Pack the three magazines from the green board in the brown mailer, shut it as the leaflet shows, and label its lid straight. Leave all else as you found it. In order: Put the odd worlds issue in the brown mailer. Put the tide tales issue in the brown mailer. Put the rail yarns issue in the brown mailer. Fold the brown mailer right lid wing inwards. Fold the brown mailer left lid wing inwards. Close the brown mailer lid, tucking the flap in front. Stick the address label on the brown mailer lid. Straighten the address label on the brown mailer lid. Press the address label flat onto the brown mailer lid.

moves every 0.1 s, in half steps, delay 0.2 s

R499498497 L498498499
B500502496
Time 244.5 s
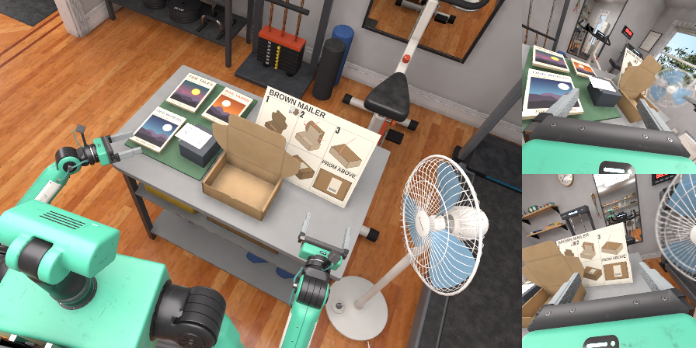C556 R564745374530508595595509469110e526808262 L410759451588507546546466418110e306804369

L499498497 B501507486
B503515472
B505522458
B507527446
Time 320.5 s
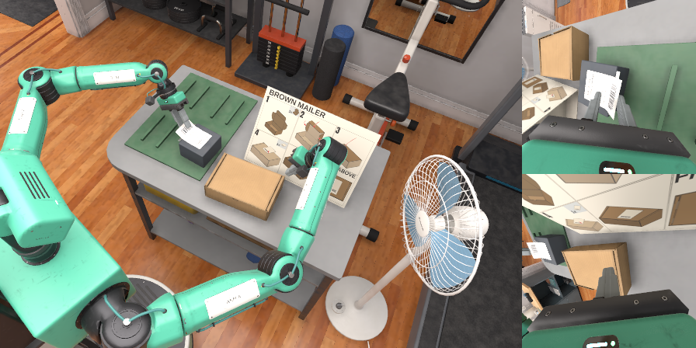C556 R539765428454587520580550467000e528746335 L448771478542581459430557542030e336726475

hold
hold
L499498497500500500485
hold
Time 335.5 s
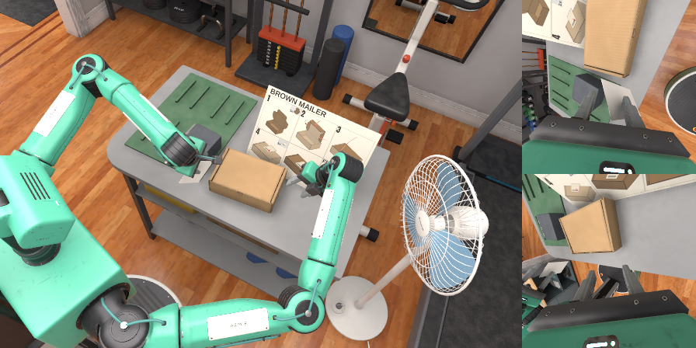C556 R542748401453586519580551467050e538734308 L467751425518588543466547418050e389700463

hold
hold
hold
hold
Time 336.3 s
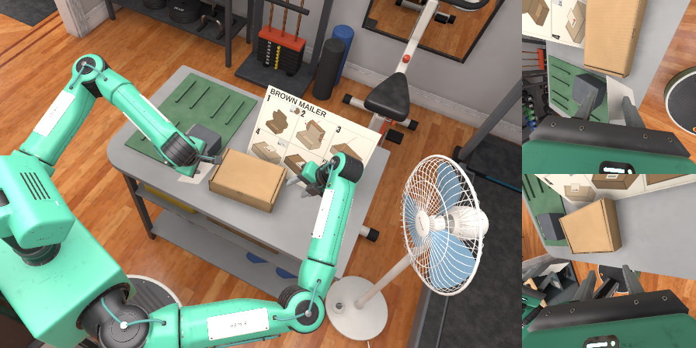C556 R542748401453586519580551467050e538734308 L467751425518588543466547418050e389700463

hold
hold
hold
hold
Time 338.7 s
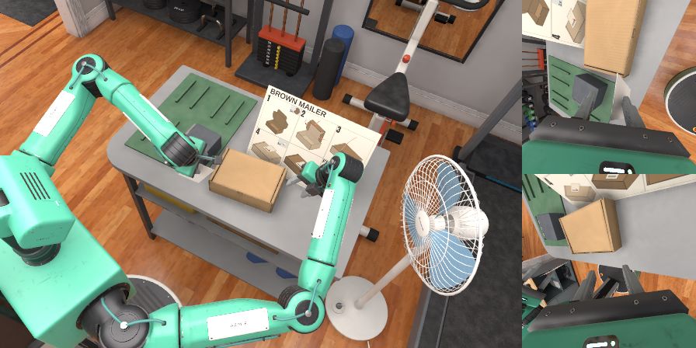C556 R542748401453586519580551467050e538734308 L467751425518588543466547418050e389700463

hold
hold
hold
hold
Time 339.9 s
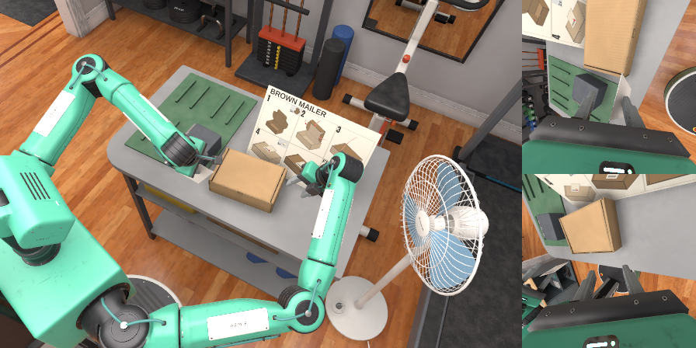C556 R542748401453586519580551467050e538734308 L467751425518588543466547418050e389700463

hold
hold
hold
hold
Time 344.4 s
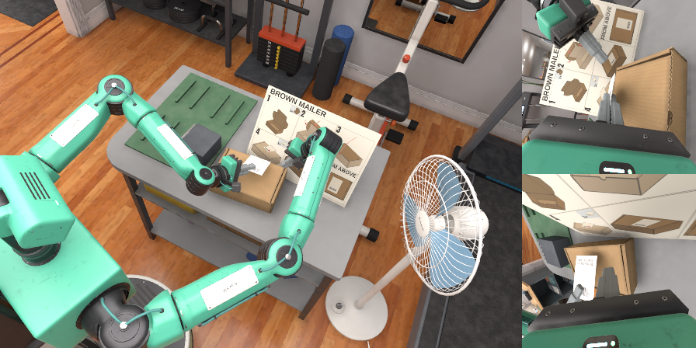C556 R536765436453587518581550469000e527735341 L510765432574540554484589457000e402716459

R450514512500498500500 L494524494
R452516513 L494522494
R457520513 L496518495
R460520511 L498510496
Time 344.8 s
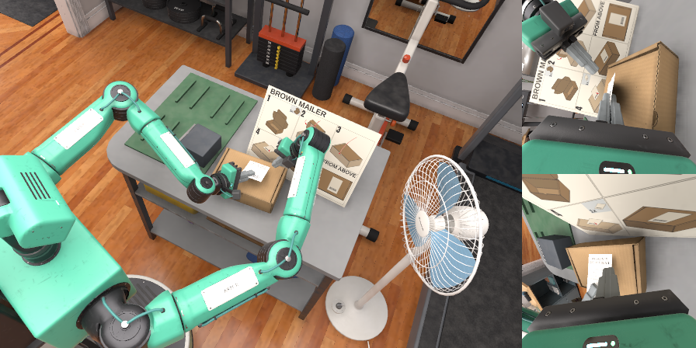C556 R526769439453587518581550470000e526740341 L510772431574539555485589457000e405722459

R466520510
R471522508
R477522507
R483522504
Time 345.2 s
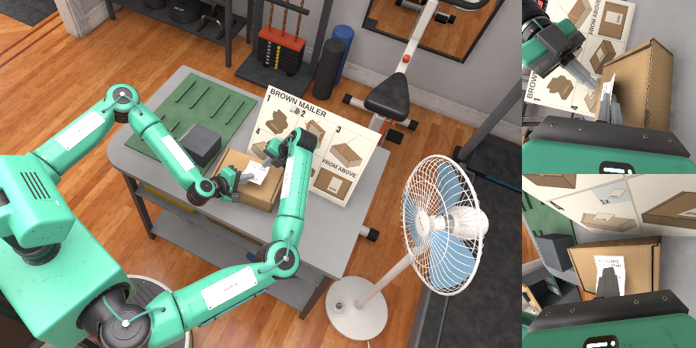C556 R518774441453587517581550470000e525743342 L510775430574539555485589457000e405723458

R490520501
R496520500
R498516499
R498512499
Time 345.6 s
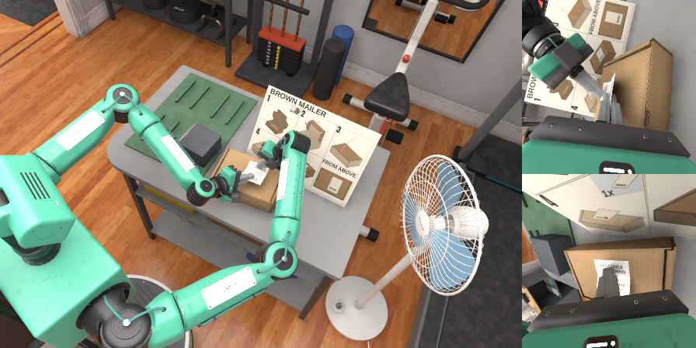C556 R515779442453586517581550470000e525746342 L510775430574539555485589457000e405723458

hold
hold
L498496496500500500513
hold
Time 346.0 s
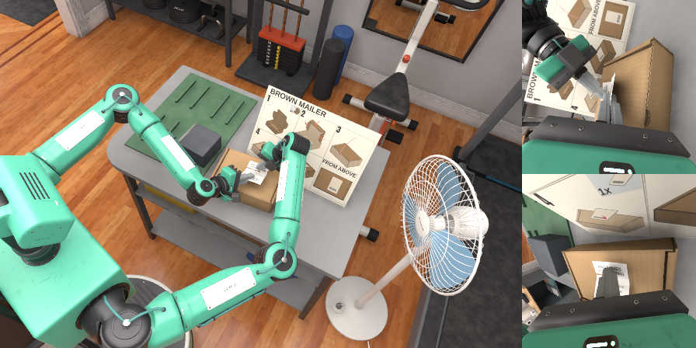C556 R515780442453586518581551470000e525746341 L510775431573539555485589457000e405723458

hold
hold
L498500496
L495498490
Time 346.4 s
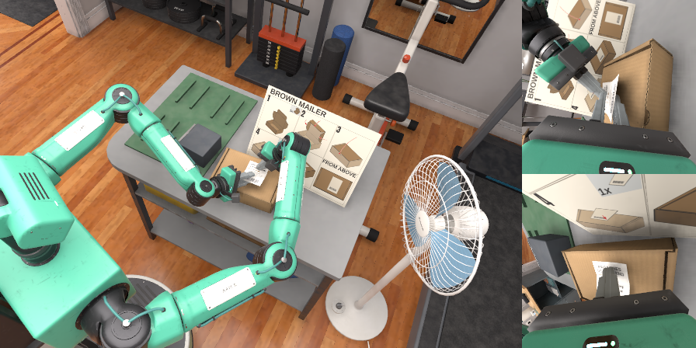C556 R515780442453586518581551470000e525746342 L510774430573539555485589457014e405723458

L491496480e509496494
L488494474e509492494
L487496468
L486496466
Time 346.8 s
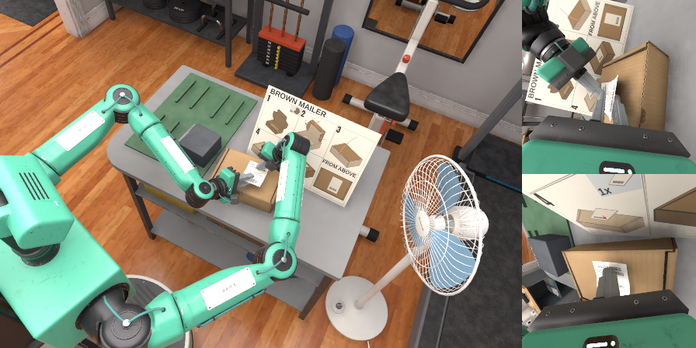C556 R515780442453586518581551470000e525746342 L508774427574539555485589457014e406722457

L486484461
L485466460
L487464468
L492480486
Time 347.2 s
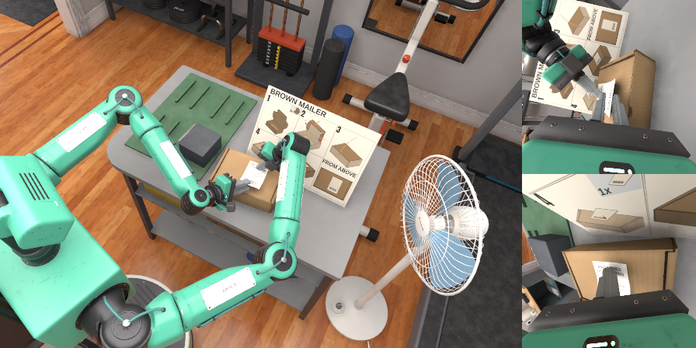C556 R515780442453586518581551470000e525746342 L506772419574539555484589457014e409721455

hold
hold
hold
R504482498 L510504525494490510503
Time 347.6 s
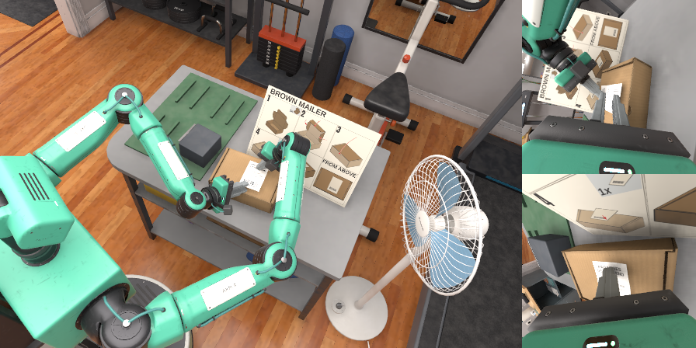C556 R515780442453586518581551470000e525746342 L504768416573539555484589457014e410719455

R515460495 L518508551490480520495
R550462488 L522508560490476524500
R578484480 L519506556490474524500
R575506480 L520508555488474523500
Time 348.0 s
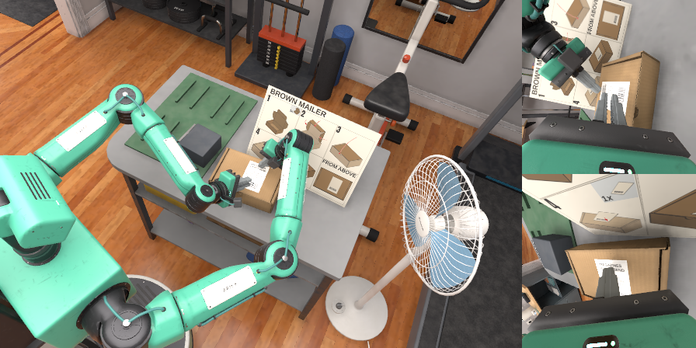C556 R521775441453587517581550470000e525743342 L508770425561551561480584450007e411719454

R552522485 L521508557488476523493
R524530491 L518508558488476523500
R507530497 L517508557488476523500
R498520499 L517516553491480518500
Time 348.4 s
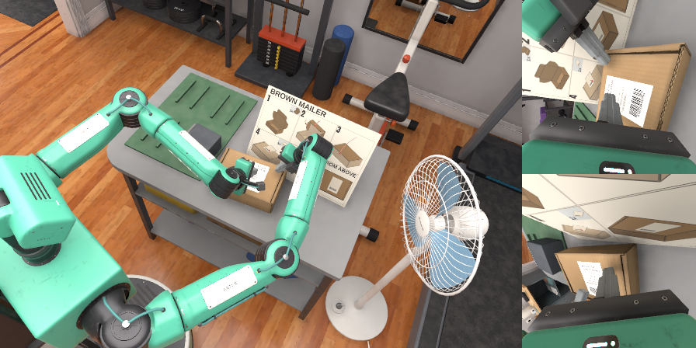C556 R533778438453586518581551470000e525742342 L513772438538566565476575439000e415720450

L515522549495486511500
L510526534499494506500
L504524517499498502500
L501514506
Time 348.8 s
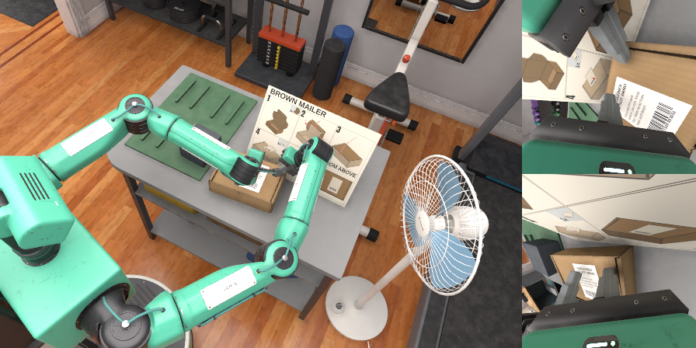C556 R533780438453586518581551470000e525743342 L516776447524572565475570433000e419722447

hold
hold
hold
L497500493
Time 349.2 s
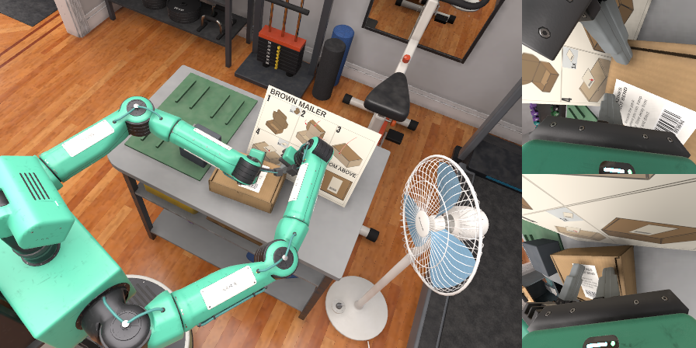C556 R533780438453586518581551470000e525743342 L517778448524572565475569432000e419724447

L492502486
L487504471
L482504456
L480504445
L479504443
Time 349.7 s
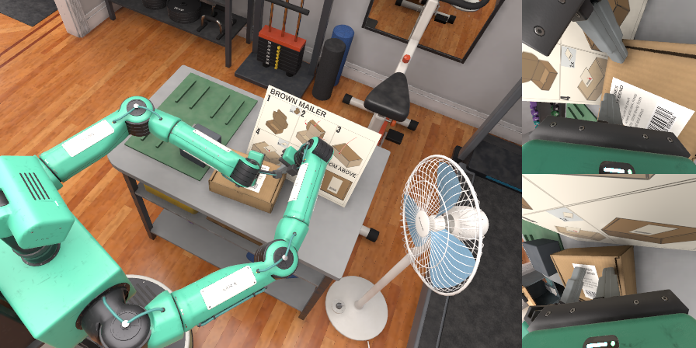C556 R533780438453586518581551470000e525743342 L515779444524571566476570433000e419724446

L478504444
L479504447
L479504447
L478498449
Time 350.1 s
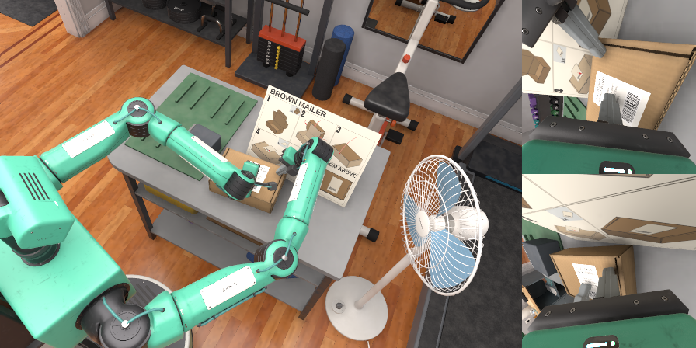C556 R533780438453586518581551470000e525743342 L511779433524572565476570433000e421723445

L476468462496500502500
L475438483494500501500
L482448496
hold
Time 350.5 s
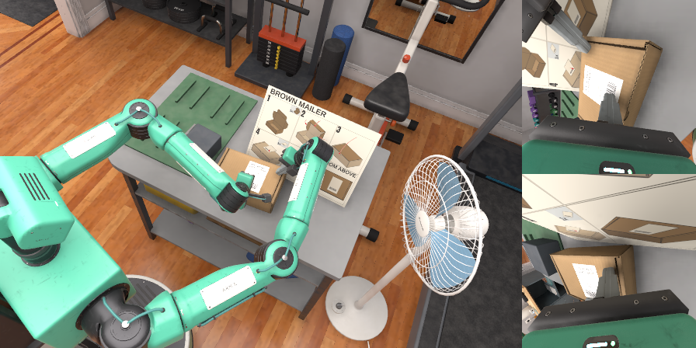C556 R533780438452586518581551470000e525743342 L506775424524572565475569432000e421720444

L499498502
hold
R497504501 L494496501499500502512
R498472499 L472482507496500502500
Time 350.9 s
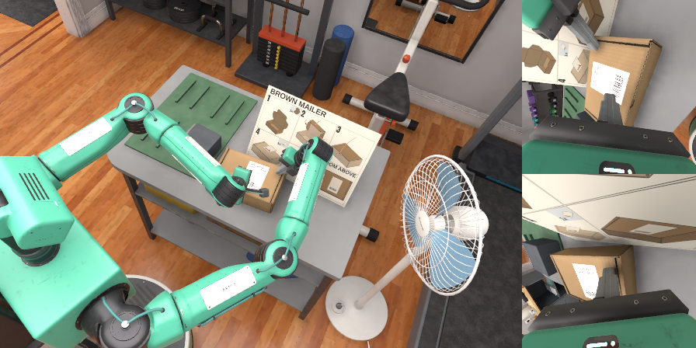C556 R533780438452586518581551470000e525743342 L505770423524573564475568431000e420719445

R501436494 L448468513491500504514
R508418472 L435460514486500503500
R515426448501500498525 L433458513485500505510e446476542
R525438436 L433460513487500506500e447454533
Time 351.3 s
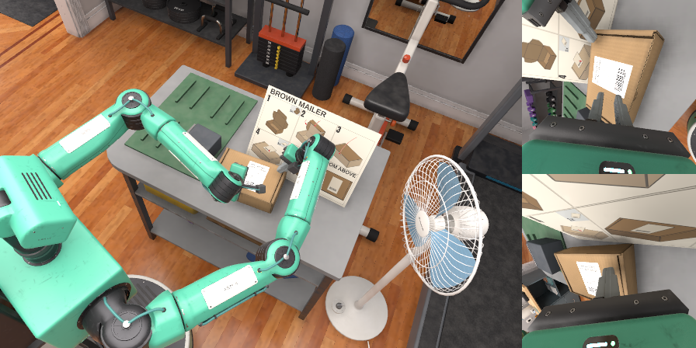C556 R534772437453586517581550470000e527738340 L498766425523577560473564428022e413716451

R529444433500500500534 L435462514487498506509e443452531
R527446432 L435462514487498506500
R527446432499500502513 L434462516487500506510
R528444431 L434460516487500506500e440480529
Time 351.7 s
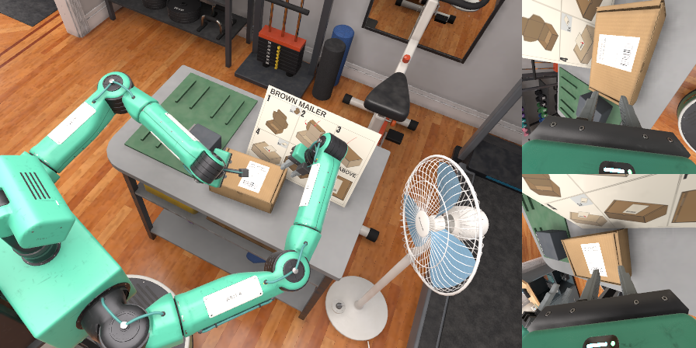C556 R540759423454587518581550470037e533734328 L484758428520583552471556422041e401707458

R525448436500498500500 L438462513488500504500e438460521
R515468460e507480476 L461476506492500502500e461466509
L485492502
hold
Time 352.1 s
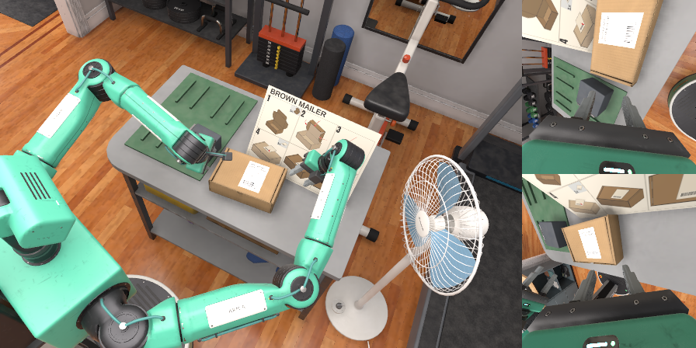C556 R546748410453587518581550470050e536730319 L471750431517588545469548418051e389700463

hold
hold
L497496498
R497496498
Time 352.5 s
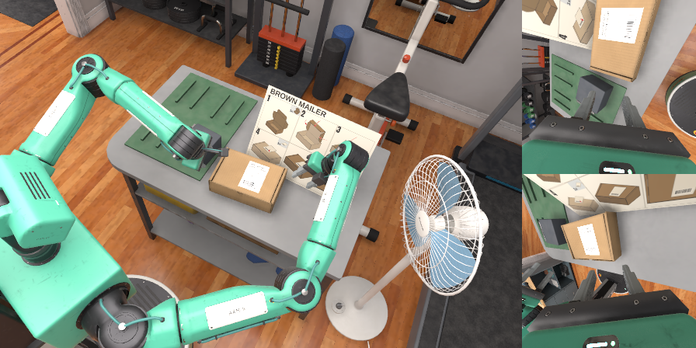C556 R547748410453586517581550470050e536730319 L471750431517588544469547417051e389700463

hold
hold
hold
hold
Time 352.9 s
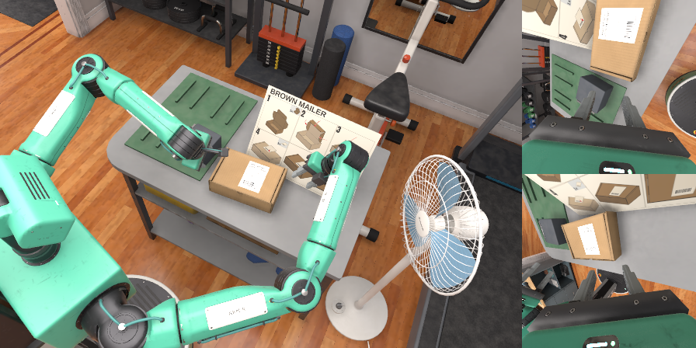C556 R546748409453587518581550470050e536729319 L471750431517588544469547417051e389700463

hold
hold
hold
hold
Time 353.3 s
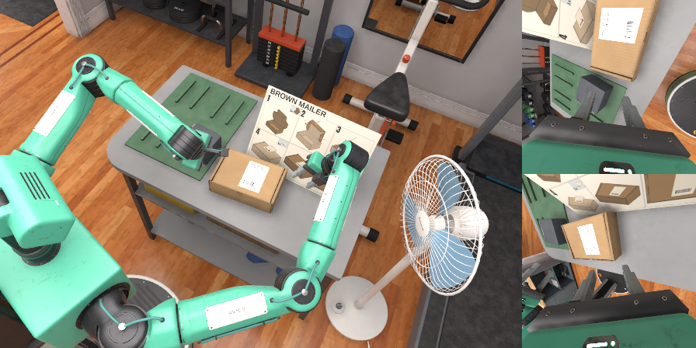C556 R546748409453587518581550470050e536729319 L471750431517588544469547417051e389700463

hold
hold
hold
hold
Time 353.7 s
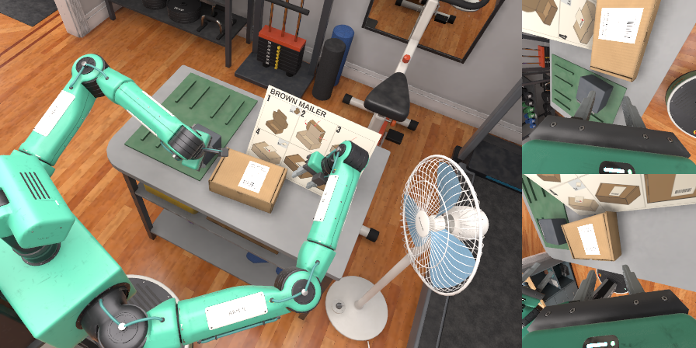C556 R546748409453587518581550470050e536729319 L471750431517588544469547417051e389700463

done
